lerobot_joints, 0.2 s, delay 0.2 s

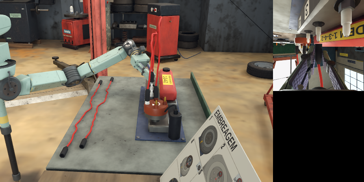R joints -58 79 49 59 -120 -84 -121, 873 182 160, 47 -82 -34, 87 49 0, 17. Torso joints 610. Base. Camera 869 -1044 573, -5 92 -38, 100 6 1
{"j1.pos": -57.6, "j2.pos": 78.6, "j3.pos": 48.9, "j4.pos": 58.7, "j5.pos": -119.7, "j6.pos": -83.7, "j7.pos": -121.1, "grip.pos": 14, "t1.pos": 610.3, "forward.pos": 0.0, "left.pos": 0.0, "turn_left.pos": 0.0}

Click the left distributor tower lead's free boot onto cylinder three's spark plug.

{"j1.pos": -58.4, "j2.pos": 77.6, "j3.pos": 50.6, "j4.pos": 59.5, "j5.pos": -120.3, "j6.pos": -82.7, "j7.pos": -120.0, "grip.pos": 0, "t1.pos": 608.5, "forward.pos": 0.0, "left.pos": 0.0, "turn_left.pos": 0.0}
